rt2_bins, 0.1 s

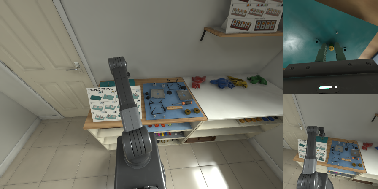R 779 82 68, 0 0 -100, 45 -89 0, 23. Base. Head -6 46. Camera -86 -8 759, 69 -8 -72, -11 -99 0

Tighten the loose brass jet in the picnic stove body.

0 128 128 128 127 128 171 202 128 128 128 128 128
